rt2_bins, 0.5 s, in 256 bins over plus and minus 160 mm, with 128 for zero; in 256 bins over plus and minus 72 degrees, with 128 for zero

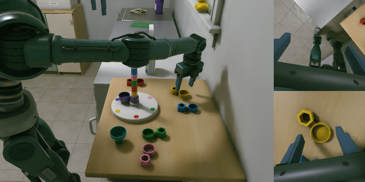R 634 -260 54, 1 15 -99, 100 -4 0, 64. L 446 185 311, 0 0 -100, 0 -100 0, 110. Base. Camera 26 -864 573, 43 72 -55, 86 -52 0

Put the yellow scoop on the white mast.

0 129 127 101 128 128 127 107 128 128 128 128 128 128 0 128 128 128
